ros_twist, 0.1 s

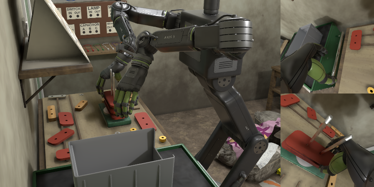R 459 -39 101, 0 2 -100, 100 5 0, 55, tips 16 13 124, 21 84 126, 4 83 125, -13 80 122, -28 88 109. L 472 291 185, -1 0 -100, -76 -64 1, 78, tips 15 0 124, 21 -93 125, 4 -93 125, -12 -94 121, -27 -94 107. Base. Camera 701 1181 630, -27 -88 -40, -95 30 -1

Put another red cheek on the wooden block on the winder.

right_twist: {linear: {x: 0.000, y: 0.000, z: 0.000}, angular: {x: 0.00, y: 0.00, z: 0.00}}
right_gripper: {position: 0.075}
right_thumb: {thumb_x: -0.009, thumb_y: 0.005, thumb_z: 0.009}
right_index: {index_x: 0.000, index_y: 0.000, index_z: 0.000}
right_middle: {middle_x: 0.000, middle_y: 0.000, middle_z: 0.000}
right_ring: {ring_x: 0.000, ring_y: -0.016, ring_z: 0.000}
right_little: {little_x: 0.009, little_y: -0.021, little_z: 0.000}
left_twist: {linear: {x: 0.000, y: 0.000, z: 0.000}, angular: {x: 0.00, y: 0.00, z: 0.00}}
left_gripper: {position: 0.079}
left_thumb: {thumb_x: 0.000, thumb_y: 0.000, thumb_z: 0.000}
left_index: {index_x: 0.000, index_y: 0.000, index_z: 0.000}
left_middle: {middle_x: 0.000, middle_y: 0.000, middle_z: 0.000}
left_ring: {ring_x: 0.000, ring_y: 0.000, ring_z: 0.000}
left_little: {little_x: 0.000, little_y: 0.000, little_z: 0.000}
cmd_vel: {linear: {x: 0.000, y: 0.000}, angular: {z: 0.00}}
